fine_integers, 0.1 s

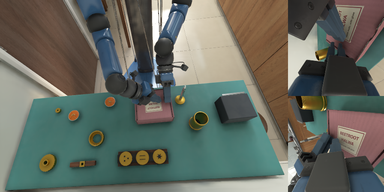R 522 60 86, -1 67 -74, 26 -72 -64, 0. L 524 103 83, 75 2 -66, -66 -2 -75, 13. Base. Camera 770 31 658, -43 -5 -90, 5 100 -8
52222,5983,8557,-23923,-3262,-1134,0,52386,10253,8304,-17362,16972,-7648,1304,0,0,0

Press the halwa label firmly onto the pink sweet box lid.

51934,5682,7728,-23894,-3262,-1120,0,52341,10123,7790,-17425,17064,-7600,1400,-5,-11,2
